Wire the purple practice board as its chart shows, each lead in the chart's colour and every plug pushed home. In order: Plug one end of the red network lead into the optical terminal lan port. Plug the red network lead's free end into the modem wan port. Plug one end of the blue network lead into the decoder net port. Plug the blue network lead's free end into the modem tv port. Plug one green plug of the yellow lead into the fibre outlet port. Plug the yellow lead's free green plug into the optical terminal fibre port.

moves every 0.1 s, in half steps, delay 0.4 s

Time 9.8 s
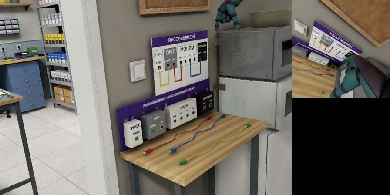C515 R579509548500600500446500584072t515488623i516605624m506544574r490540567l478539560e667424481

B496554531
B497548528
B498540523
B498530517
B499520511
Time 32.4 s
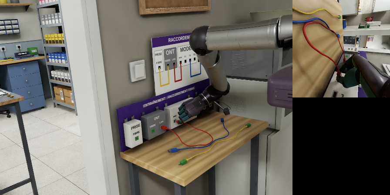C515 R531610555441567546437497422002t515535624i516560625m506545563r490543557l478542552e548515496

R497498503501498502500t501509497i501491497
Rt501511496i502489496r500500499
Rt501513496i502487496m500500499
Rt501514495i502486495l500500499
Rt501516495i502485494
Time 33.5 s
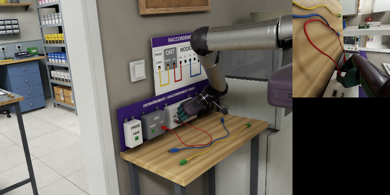C515 R530610556441567545438497422001t515535624i516559625m506545563r490543556l478542551e549516497

R489496515
R486496518
R484496521
R481498524
R483498524
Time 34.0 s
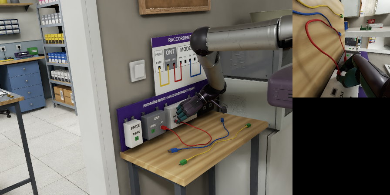C515 R529610557441567545440501420000t516537624i516559625m506545563r490543556l478542551e549516496

R485496523
R488498519
R490498512
R494498507
R494498502
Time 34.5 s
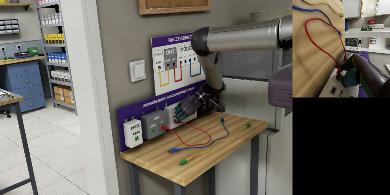C515 R528610559441568544441502419000t518538623i516560625m506545562r490543556l478542551e549517497

R495498504
hold
hold
R497498503t501524489i505471487
R498498501t500509497i501490497
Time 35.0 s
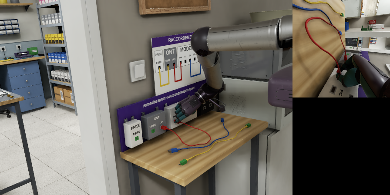C515 R528610559441567545441502419000t519540623i516561625m506545562r490543556l478542551e549516497

R501498497t500499500i500501500
R505496496t500497500i500503500
R513486489t500495500i500505500
R527474481501502502500t498488501i500507500m500499505r500499502l500499501
R555456475501516502500t497489501m500499504r500498506l501498505
R581444476501534502500t497492501i499502500m500498508r500499505l500499504e485444478
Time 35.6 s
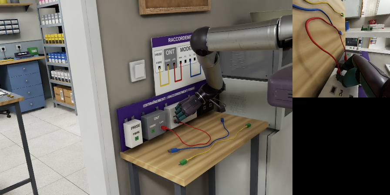C515 R528610559441567545441503419001t519538623i516563626m506545562r490543556l478542551e549516497

R605448494498552501500m500499507r500499503l500499503e494446490
R620464518499564503500m500500506r500500502l500500502
R628484543499570503500t499500500r500500502
R629498558499572503500m500501502r500500502l500500502
R627502565499572503500r500500502l500500502
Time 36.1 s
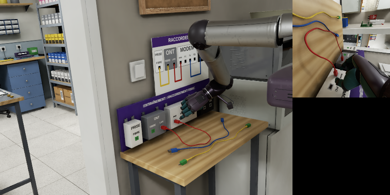C515 R537603556446566552432502427015t516526624i515570626m506543569r490541561l479540555e547510495

R626506567499572503500r500500502e535496542
R619522566501570502500r500500502
R609542561500570500500l501500501
R579566545500560500500r500499501
R549578526500548500500r500499501
